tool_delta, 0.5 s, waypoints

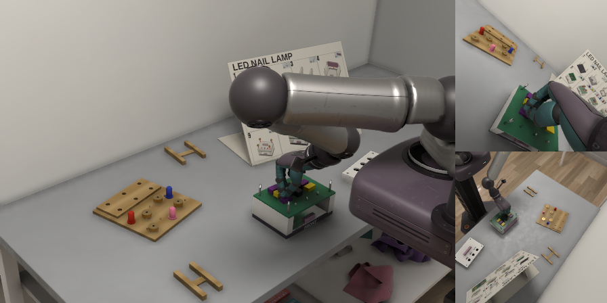R 171 798 1223, -3 100 9, -66 -9 75, 0, tips 15 45 123, 24 52 126, 5 50 125, -10 43 57, -22 41 52. Base. Camera 891, 2 49 87, 100 -3 0

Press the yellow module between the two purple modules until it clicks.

R502522494502499499500t501507498i498493498m500495498r500500500l500501499 B500500500
